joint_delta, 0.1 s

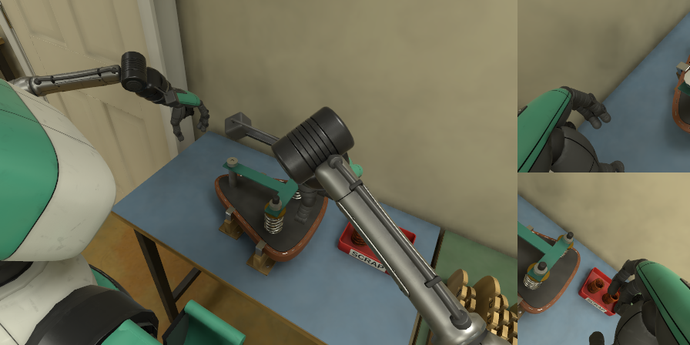R joints 137 76 -94 137 90 -88 59, 387 -210 1115, 0 1 -100, 100 3 0, 32, tips 16 14 109, 16 79 109, 6 44 75, -9 40 66, -21 39 60. L joints 101 62 -84 112 70 -68 41, 543 193 998, 0 0 -100, -97 23 0, 50, tips 15 -14 124, 24 -79 126, 7 -79 125, -10 -40 66, -22 -39 60. Torso joints 226. Base. Camera 37 -315 1514, 63 37 -69, 53 -85 2

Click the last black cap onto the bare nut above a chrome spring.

R501510502506502489496501t500500500i500500500m500500500r500500499l500500500 L500500500500500500500501t500501500i500500500m500500500r500500499l500500500 B500500500
